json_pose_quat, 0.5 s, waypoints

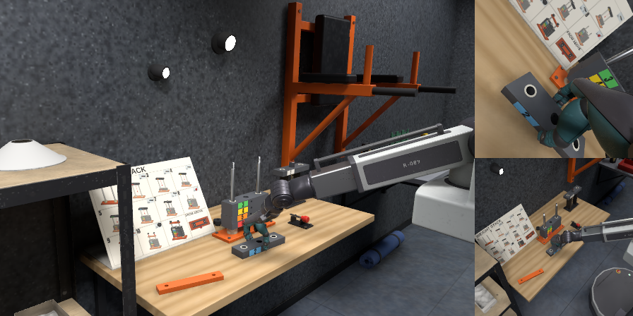R 563 369 18, 1 -16 -99, 98 18 -2, 48, tips 16 9 123, 23 74 123, 6 70 123, -8 28 67, -17 31 58. Base. Camera -374 1196 586, 77 -60 -21, -61 -79 2
{"arm": {"position": [0.563, 0.369, 0.018], "rotation": [0.052, 0.638, 0.766, -0.059], "gripper": 0.048, "thumb": [0.016, 0.009, 0.123], "index": [0.023, 0.074, 0.123], "middle": [0.006, 0.070, 0.123], "ring": [-0.008, 0.028, 0.067], "little": [-0.017, 0.031, 0.058]}, "base": [0.000, 0.000, 0.000]}

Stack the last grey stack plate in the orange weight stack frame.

{"arm": {"position": [0.563, 0.369, 0.046], "rotation": [0.055, 0.635, 0.769, -0.054], "gripper": 0.034, "thumb": [0.017, 0.039, 0.117], "index": [0.022, 0.055, 0.119], "middle": [0.005, 0.054, 0.117], "ring": [-0.008, 0.028, 0.064], "little": [-0.017, 0.031, 0.057]}}
